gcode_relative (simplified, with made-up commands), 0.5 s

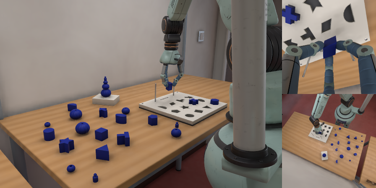R 401 -204 112, 1 0 -100, 83 56 1, 25, tips 0 -20 147, 19 12 146, -17 10 146. Base. Camera -219 616 365, 67 -69 -29, -72 -70 0

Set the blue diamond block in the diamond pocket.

G91 G1 X-20.5 Y1.6 Z-43.6 A-0.1 B-0.1 C-3.1 S10.2
M100 (index) 0.6 -1.4 1.1
